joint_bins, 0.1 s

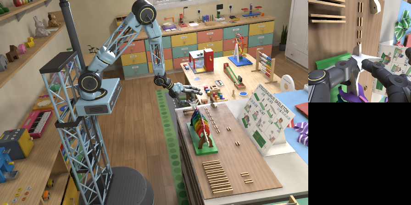R joints -11 43 16 134 27 -42 -17, 644 216 177, 66 9 -74, 73 10 67, 5, tips 0 -16 175, 30 95 176, 0 13 178, -30 95 176. Torso joints 618. Camera 612 -1371 1071, -12 87 -48, 99 7 -12

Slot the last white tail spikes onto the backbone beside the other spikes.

128 129 128 127 128 128 128 0 128 128 128 128 128 128 128 128 128 128 128 128 128
